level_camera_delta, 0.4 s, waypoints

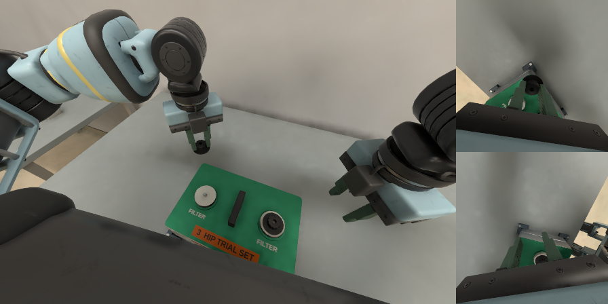R 222 287 107, 0 100 0, 10 0 -100, 40. L -71 291 265, 0 100 1, 94 0 35, 26. Base. Camera 1288, 0 78 63, 100 0 0

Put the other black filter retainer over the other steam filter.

R500499500500500500500 L517508404499474500475
